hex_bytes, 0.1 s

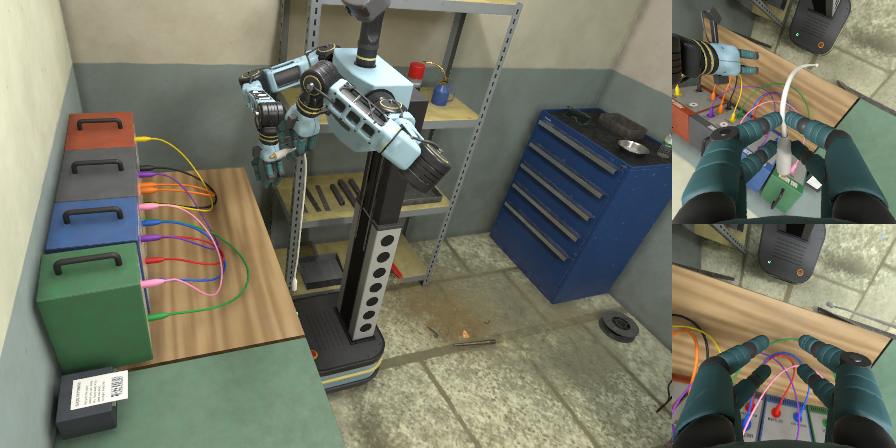R -118 787 1256, 0 100 0, 61 0 -79, 30, tips 19 -23 131, 19 23 131, -19 23 131, -19 -23 131. L -41 565 1057, -23 94 26, 65 34 -68, 0, tips 19 7 130, 19 -9 129, -19 -14 131, -19 14 131. Base. Camera 1916, 8 60 80, 99 -13 0

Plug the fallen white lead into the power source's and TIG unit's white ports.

8048037FF800800800BB4800800800800800800800800800800800800800800800800800800FFF8008008008008008008008008008008008008177FA800
